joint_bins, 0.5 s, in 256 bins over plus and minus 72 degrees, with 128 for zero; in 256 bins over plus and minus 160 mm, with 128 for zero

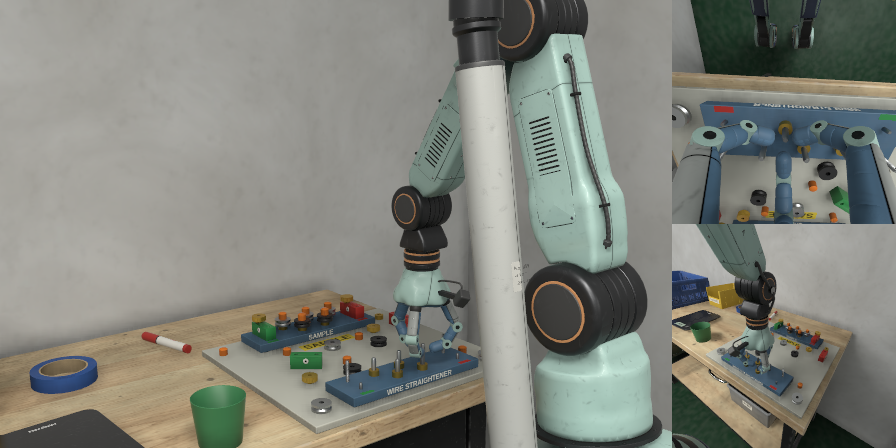R joints -2 0 139 -1 32 -60, 281 9 57, 0 0 -100, 47 88 0, 23, tips 0 -20 132, 17 9 132, -17 9 132. Torso joints 271. Base. Camera -599 803 509, 80 -57 -19, -58 -81 -2

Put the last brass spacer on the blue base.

140 142 99 131 143 105 48 128 126 128 130 129 128 127 129 128 128 128 128 128
